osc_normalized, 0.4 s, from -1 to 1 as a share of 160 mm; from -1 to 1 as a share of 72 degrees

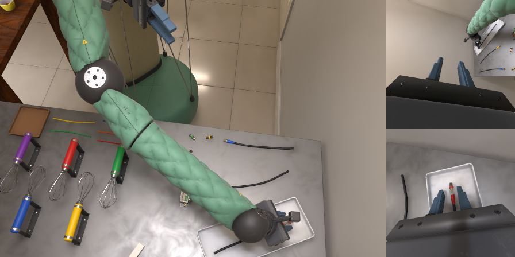R 1051 -243 831, 23 60 -77, 93 -36 0, 31. L 587 -263 1234, 98 -3 -21, -21 1 -98, 36. Camera 1066 -600 1814, -37 32 -87, 65 76 0

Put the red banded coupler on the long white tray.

[-0.190, 0.045, 0.435, 0.002, 0.001, -0.003, 0.08, 0.000, 0.001, 0.000, 0.000, 0.000, 0.000, 0.34]
